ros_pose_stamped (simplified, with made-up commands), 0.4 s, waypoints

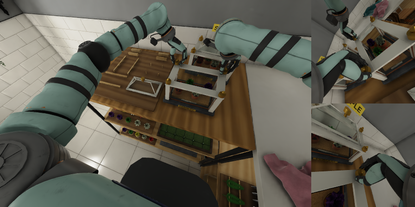R 624 -114 149, 0 0 -100, 68 -73 0, 17, tips 13 25 104, 18 56 105, 3 53 105. L 635 106 150, 1 0 -100, -9 100 0, 18, tips 15 -24 105, 20 -54 105, 6 -55 105. Base. Head 20 47. Camera 159 28 492, 50 23 -83, 34 -94 -6
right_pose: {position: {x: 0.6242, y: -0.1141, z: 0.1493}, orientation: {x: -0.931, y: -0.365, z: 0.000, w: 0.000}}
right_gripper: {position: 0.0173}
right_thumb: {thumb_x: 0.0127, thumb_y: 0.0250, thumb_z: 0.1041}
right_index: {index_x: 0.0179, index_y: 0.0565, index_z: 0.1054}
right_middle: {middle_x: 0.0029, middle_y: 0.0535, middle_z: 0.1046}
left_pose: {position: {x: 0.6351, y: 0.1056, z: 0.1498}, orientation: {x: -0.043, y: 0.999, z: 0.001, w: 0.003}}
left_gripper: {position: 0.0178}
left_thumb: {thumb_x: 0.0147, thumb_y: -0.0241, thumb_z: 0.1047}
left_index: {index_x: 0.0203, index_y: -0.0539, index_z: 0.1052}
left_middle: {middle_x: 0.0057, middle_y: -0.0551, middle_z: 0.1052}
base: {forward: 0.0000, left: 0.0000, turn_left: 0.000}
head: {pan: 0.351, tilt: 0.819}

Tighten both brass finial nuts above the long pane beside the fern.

right_pose: {position: {x: 0.6242, y: -0.1147, z: 0.1497}, orientation: {x: -0.693, y: -0.721, z: 0.002, w: 0.000}}
right_gripper: {position: 0.0239}
right_thumb: {thumb_x: 0.0127, thumb_y: 0.0222, thumb_z: 0.1042}
right_index: {index_x: 0.0180, index_y: 0.0586, index_z: 0.1055}
right_middle: {middle_x: 0.0029, middle_y: 0.0574, middle_z: 0.1047}
left_pose: {position: {x: 0.6348, y: 0.1042, z: 0.1499}, orientation: {x: -0.459, y: 0.888, z: 0.002, w: 0.002}}
left_gripper: {position: 0.0240}
left_thumb: {thumb_x: 0.0143, thumb_y: -0.0202, thumb_z: 0.1048}
left_index: {index_x: 0.0196, index_y: -0.0576, index_z: 0.1055}
left_middle: {middle_x: 0.0053, middle_y: -0.0588, middle_z: 0.1055}
base: {forward: 0.0001, left: 0.0000, turn_left: 0.000}
head: {pan: 0.348, tilt: 0.820}
